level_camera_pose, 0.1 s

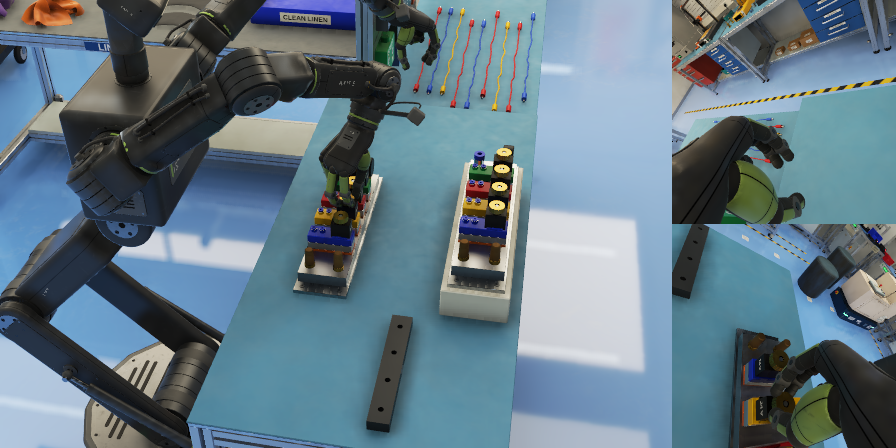R -5 1010 1365, 0 100 1, -65 1 -76, 13, tips 14 32 123, 24 56 123, 4 65 126, -10 43 56, -22 42 51. L 142 915 1717, 1 100 2, -89 2 -45, 36, tips 15 -21 124, 24 -72 125, 7 -72 125, -10 -40 66, -22 -40 59. Base. Camera 1122, -2 62 79, 100 3 0
R499752591500600501435501424013t500500500i500500500m500500500r500500500l500500500 L535729679501600502411502455036t500500500i500500500m500500500r500500500l500500500 B500500500

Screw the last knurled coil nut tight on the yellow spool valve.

R499752591500600500435500424001t506525490i499497499m501480491l501500500 Lt501501500m500499500l501500500
